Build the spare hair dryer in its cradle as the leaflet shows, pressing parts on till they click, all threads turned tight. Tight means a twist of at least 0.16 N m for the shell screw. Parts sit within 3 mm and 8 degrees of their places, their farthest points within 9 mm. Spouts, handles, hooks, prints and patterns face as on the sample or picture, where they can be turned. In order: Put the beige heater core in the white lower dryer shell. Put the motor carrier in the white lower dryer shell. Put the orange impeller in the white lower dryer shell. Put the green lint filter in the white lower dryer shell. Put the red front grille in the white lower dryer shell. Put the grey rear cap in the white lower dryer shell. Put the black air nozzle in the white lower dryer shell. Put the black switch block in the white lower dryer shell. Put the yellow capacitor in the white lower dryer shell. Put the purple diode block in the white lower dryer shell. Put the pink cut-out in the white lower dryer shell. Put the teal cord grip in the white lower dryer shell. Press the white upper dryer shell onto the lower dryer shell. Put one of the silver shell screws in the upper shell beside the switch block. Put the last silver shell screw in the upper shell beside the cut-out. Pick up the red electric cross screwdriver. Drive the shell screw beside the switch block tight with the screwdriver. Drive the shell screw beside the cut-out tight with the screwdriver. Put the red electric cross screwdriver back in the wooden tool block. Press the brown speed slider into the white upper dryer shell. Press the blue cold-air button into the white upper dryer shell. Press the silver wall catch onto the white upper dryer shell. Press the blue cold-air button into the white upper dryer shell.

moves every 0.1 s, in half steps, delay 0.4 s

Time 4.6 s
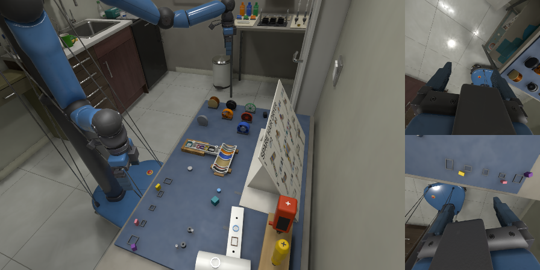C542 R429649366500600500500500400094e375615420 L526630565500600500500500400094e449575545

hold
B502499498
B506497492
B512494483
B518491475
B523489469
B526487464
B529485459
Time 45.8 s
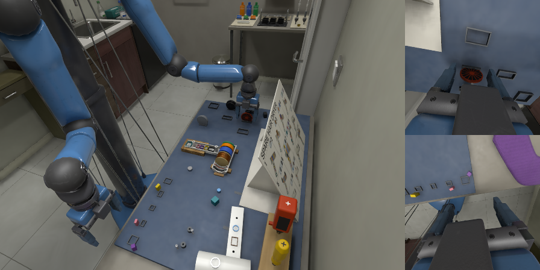C542 R421649324500600500465500406094e389615393 L540672462500600500407500536074e463607482

hold
L500498500
L498480499500500500495
L494460491
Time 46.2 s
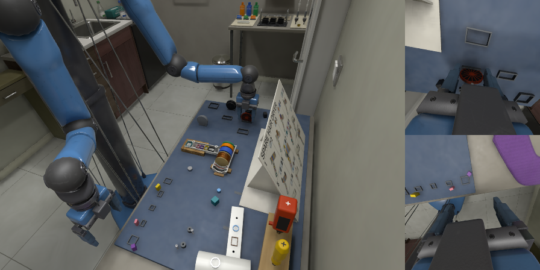C542 R421649324500600500465500406094e389615393 L540673462500600500407500536055e463608483

L480454460
L464454427
L453460409
L450466403
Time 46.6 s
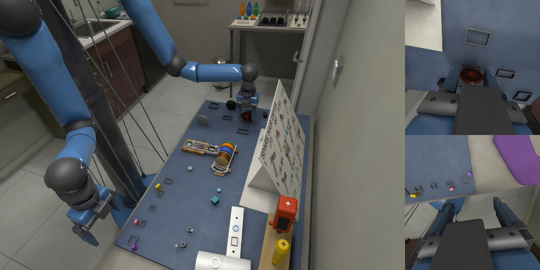C542 R421649324500600500465500406094e389615393 L540670462500600500407500536055e462608483

L449470401
L452470403
L452470403
L452470403
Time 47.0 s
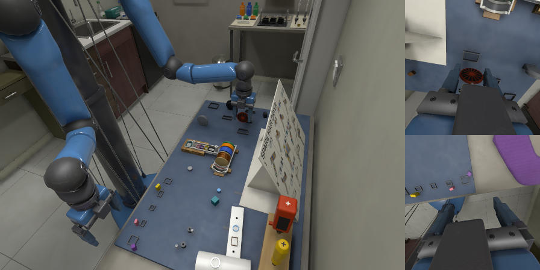C542 R421649324500600500465500406094e389615393 L532660446501600500407501536055e459608479

L452468403
L452470403
L452474403
L453482407
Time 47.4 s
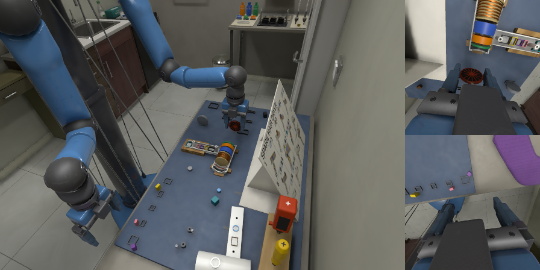C542 R421649324500600500465500406094e389615393 L521653423501600500407500536055e457608471

L461510423
L470542444
L484562469
L495566489
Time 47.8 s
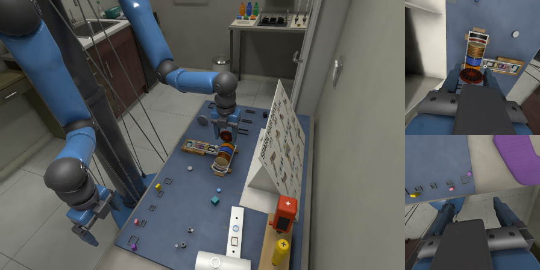C542 R421649324500600500465500406094e389615393 L510647402500600500407500536055e457605461

L498556499
L500538500
L500518502
hold
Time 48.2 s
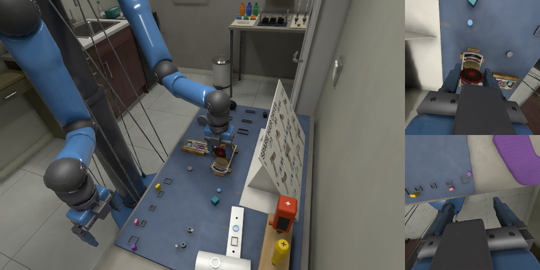C542 R421649323500600500465500406094e389615393 L505657391500600500407500536055e456602454

hold
hold
L500500500
hold
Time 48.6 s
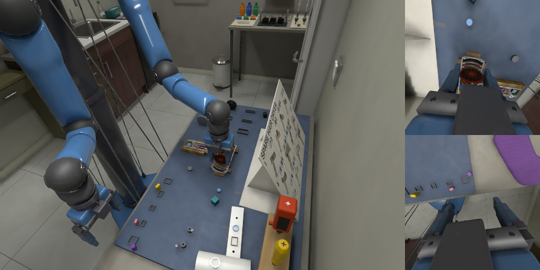C542 R421649324500600500465500406094e389615393 L504664391500600500407500536055e456602454

hold
L500514500
L500526498
L498526499
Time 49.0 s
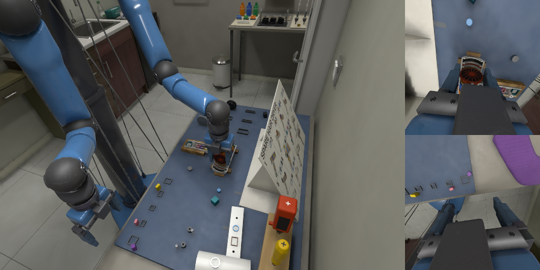C542 R421649324500600500465500406094e389615393 L504664391500600500407500536055e456602454

L500520500
L500516500
L500514500
L500508500
